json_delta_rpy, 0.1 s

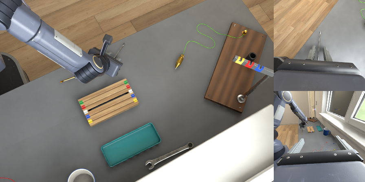R 413 -93 1111, 27 93 -25, 96 -25 14, 110. L 294 592 816, -34 52 -78, 84 54 0, 26. Camera 755 380 1908, -27 20 -94, 43 90 7

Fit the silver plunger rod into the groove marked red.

{"left": {"grip": 0.03}}
